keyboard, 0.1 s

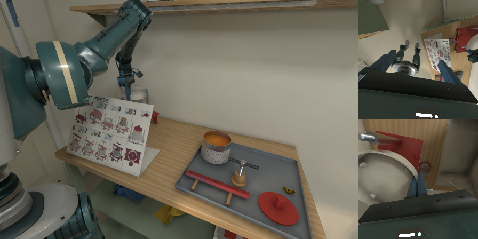R -279 310 877, 0 100 -1, -11 -1 -99, 2. L -630 -31 635, 0 100 0, 81 0 59, 110. Base. Camera 522, 1 45 89, 100 -2 0

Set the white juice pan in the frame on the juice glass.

R> f20 w1 x2
